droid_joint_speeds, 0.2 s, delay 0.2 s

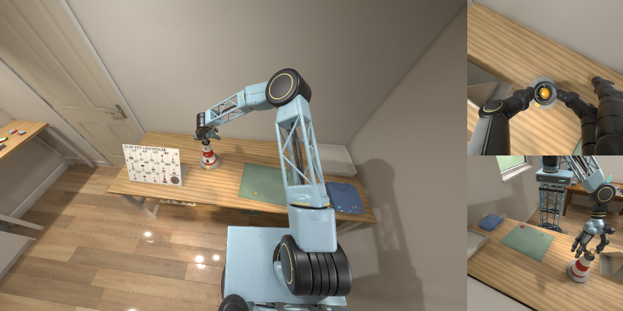R joints -1 59 47 94 90 -37 -14, 794 433 309, 46 18 -87, 36 -93 0, 35, tips 0 -30 175, 30 95 176, 0 28 177, -30 95 176. Torso joints 740. Camera 16 206 1085, 63 2 -78, 3 -100 0

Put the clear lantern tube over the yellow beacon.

[-0.01, 0.02, -0.01, -0.01, -0.01, 0.01, 0.01, 0.87, 0.000, 0.000, 0.000, 0.000, 0.000, 0.000, 0.000, 0.000, 0.000, 0.000, 0.000, 0.000, 0.000]
